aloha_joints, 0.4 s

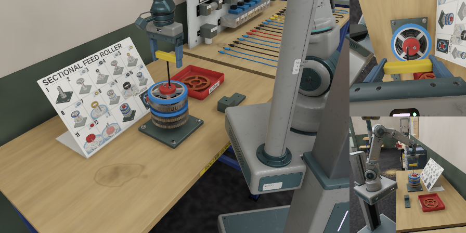R joints -43 14 24 109 -6 59 -65, 255 392 283, 0 0 -100, 71 71 0, 89. Torso joints 564. Base. Camera -597 430 682, 80 -4 -59, -11 -99 -7
[-0.744, 0.237, 0.421, 1.900, -0.108, 1.026, -1.143, 0.81, 0.564, 0.000, 0.000, 0.000]

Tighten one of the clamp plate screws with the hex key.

[-0.848, 0.232, 0.299, 1.900, -0.074, 1.025, -0.270, 0.72, 0.564, 0.000, 0.000, 0.000]
